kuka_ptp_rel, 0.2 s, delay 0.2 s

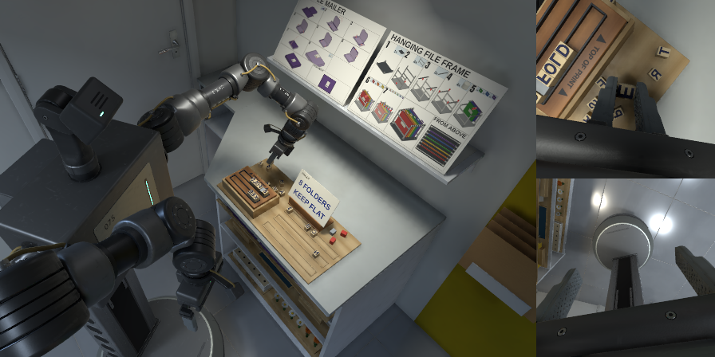R joints 143 16 -115 129 -50 35 -156, 371 -110 434, 0 0 -100, 0 -100 0, 110. L joints 104 74 -140 83 -78 13 -93, 276 643 134, -41 -3 -91, 12 99 -9, 21. Torso joints 815. Camera 597 -426 1223, -20 65 -73, 94 33 3

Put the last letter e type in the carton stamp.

R: PTP_REL {A1 0.05, A2 0.01, A3 -0.11, A4 -0.41, A5 -0.11, A6 0.33, A7 -0.40}
L: PTP_REL {A1 -2.22, A2 0.78, A3 0.89, A4 9.37, A5 -0.01, A6 -4.94, A7 2.51}
L: GRIP(15.4)
SET_torso({t1 -1.7})
